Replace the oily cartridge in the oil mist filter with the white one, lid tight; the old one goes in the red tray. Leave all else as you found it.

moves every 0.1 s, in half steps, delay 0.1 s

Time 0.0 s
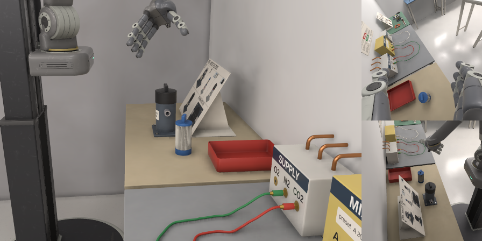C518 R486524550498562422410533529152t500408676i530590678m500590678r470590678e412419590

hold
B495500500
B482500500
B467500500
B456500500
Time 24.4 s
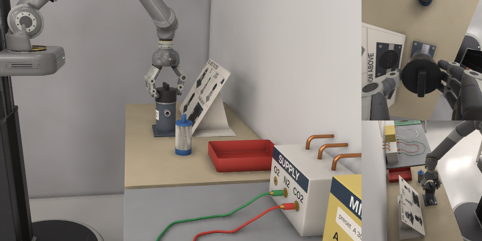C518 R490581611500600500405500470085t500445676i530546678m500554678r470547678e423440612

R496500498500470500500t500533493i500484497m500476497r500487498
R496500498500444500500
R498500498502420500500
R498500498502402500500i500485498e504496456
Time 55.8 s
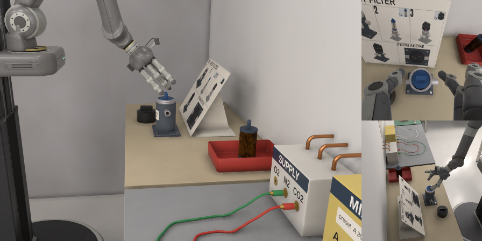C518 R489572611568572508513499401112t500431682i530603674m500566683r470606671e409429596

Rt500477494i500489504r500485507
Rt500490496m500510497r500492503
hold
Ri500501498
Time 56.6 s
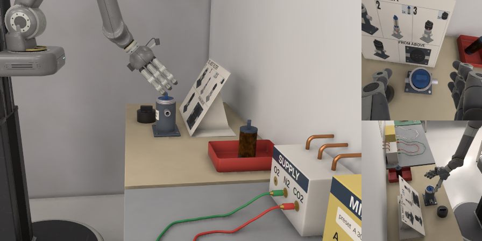C518 R488572612566574509520494402141t500417677i530580679m500580679r470580679e409429596

R482520532460444514500t500507499i500489499m500490499r500489499
R482522536458440514500t500507500i500490500m500491500r500490500
R482522538458436514500t500507500i500495500m500496500r500495500
R480522538460434514500t500504500i500499500m500499500r500499500
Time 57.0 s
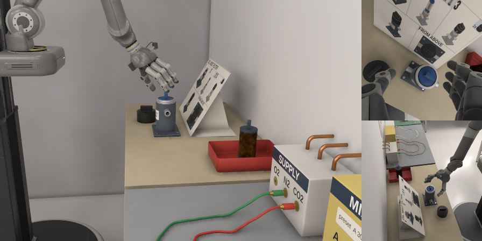C518 R484578620553584511565468431119t500426676i530568678m500568678r470568678e409429604

R480522536464434514500t500504501i500495500m500495500r500495500
R482522534466432514500t500500499i500499500m500498500r500499500
R482524536468430512500t500502500i500498500r500498500
R482524538470430512500t500514501i500494501m500493501r500494501
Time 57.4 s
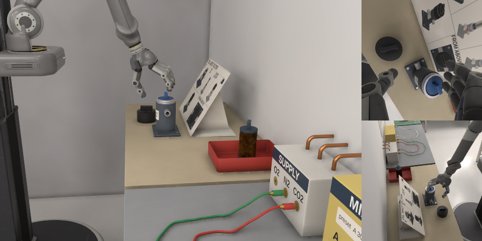C518 R479583628539592512592463484114t500429676i530565678m500566678r470565678e411431609

R482522536472430514500t500502500i500501500m500501500r500501500
R482522536474430514500
R482522536476428514500t500496499
R480524536478428514500
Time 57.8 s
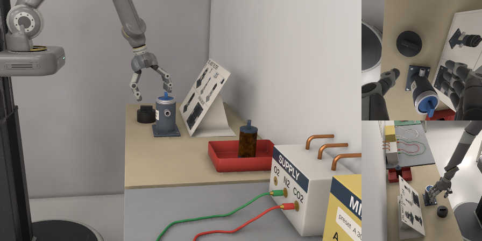C518 R475588635525596509590473535110t500433677i530565678m500566678r470565678e415434608

R482524536482428514500
R482524536484426516500
R484522536484428516500
R484522536488430516500
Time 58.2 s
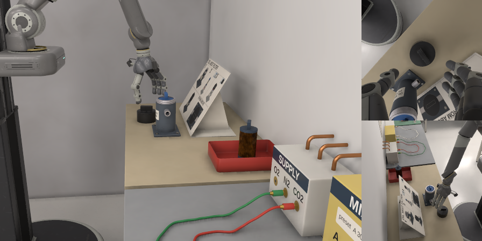C518 R470594644508600504552493585112t500431676i530566678m500567678r470566678e427442604

R486518530492442514500
R490512518494460508500
R494506512498478504500
R496504506500492502500
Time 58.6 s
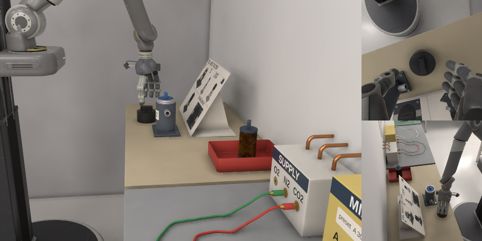C518 R467597649500600500521500598112t500431676i530566678m500567678r470566678e432447603

hold
hold
hold
R500508500t500507500i500495500m500496500r500495500
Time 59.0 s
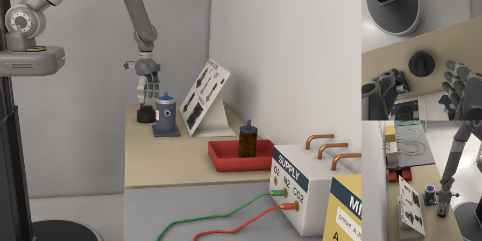C518 R467597649500600500521500598112t500431676i530566678m500567678r470566678e432447603

R500522500
R500540500i500495500m500496500r500495500
R500554500t500502500i500496500m500495500r500496500
R500560500
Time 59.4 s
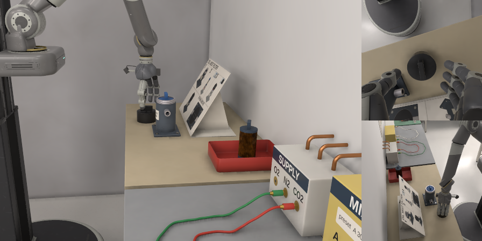C518 R467603649500600500521500598102t500437676i530561678m500563678r470561678e435450605

R498558500t500501500e528540518
R500544500t500504500i500496500m500498500r500497500
R500526500t500501500i500499500m500499500r500499500
R498512498t500504500i500498500m500497500r500497500
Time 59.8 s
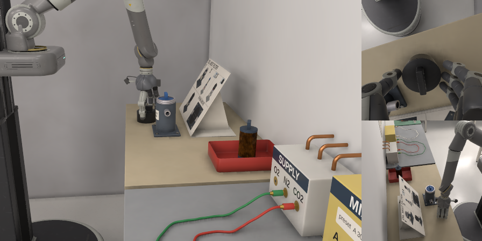C518 R467615649500600500521500598097t500439676i530557678m500559678r470558678e441459610

Rt500499500i500502500m500500499r500501500
R500500500m500501500
Rt500503500i500495500m500496500r500496500
Rt500512500i500488500m500487500r500488500
Ri500488500m500488500r500488500
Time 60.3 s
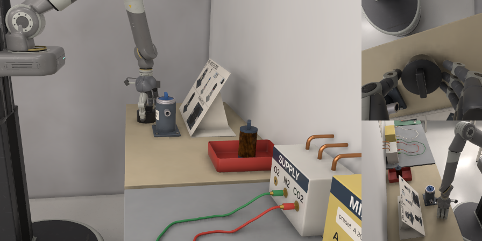C518 R467616649500600500521500598093t500441676i530556678m500556678r470556678e441459610

Rt500509500i500495500m500495500r500495500
Rt500495500i500495500m500501500r500495500
Rt500510499i500495500m500493500r500495500
Rt500522497i500490499m500486499r500490499
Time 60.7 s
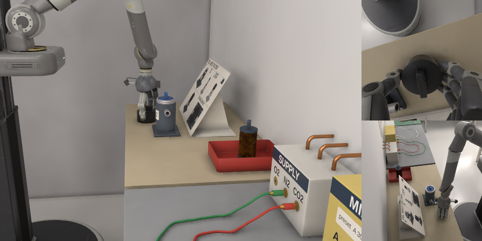C518 R467616649500600500521500598085t500444676i530546678m500553678r470546678e441459610

Rt500533494i500486498m500481498r500486498
Rt500530494
Rt500532493i500483497m500477497r500484497
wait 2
R500488500t500531494
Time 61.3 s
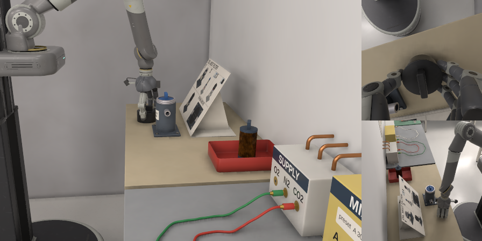C518 R467616649500600500521500598081t500449676i530544678m500552678r470543678e441459610

R500472498500498500500
R502448494500492500500
R506428488500486500500
R514414480500470500500
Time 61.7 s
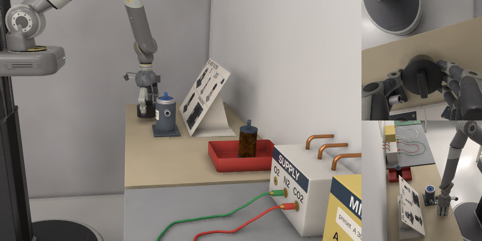C518 R468605648501600500515500599081t500448676i530544678m500552678r470543678e437452604

R520410468498454502500
R526414458498440502500
R530420452500432502500
R532428448500428500500
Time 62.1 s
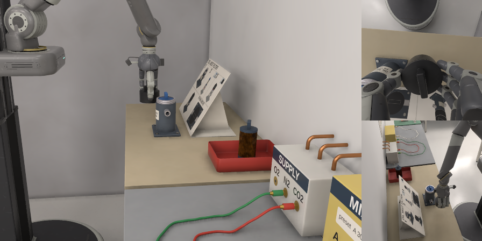C518 R473586639500600500472500596081t500448676i530544678m500552678r470543678e430444589

R532434448500426500500
R530444450500426502500
R532450448500426502500
R534458446500424500500
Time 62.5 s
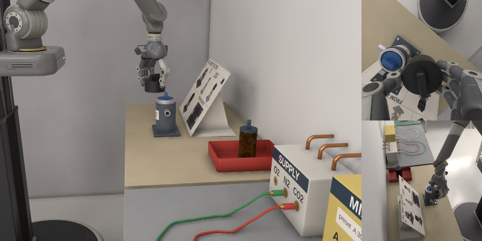C518 R479575629500600500429500571081t500449676i530544678m500552678r470543678e425441579

R534468444500422500500
R532478446498422500500
R534484446498422500500
R528506454500434500500
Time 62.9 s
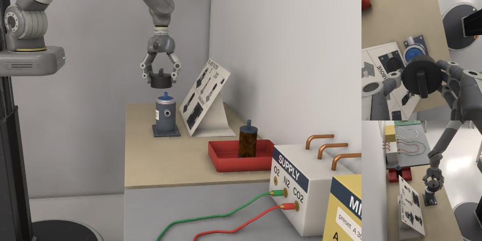C518 R486568617500600500402500518081t500449676i530544678m500552678r470543678e423442568

R518536468500454500500e522534466
R510546484500474500500
R504536496
R500520500
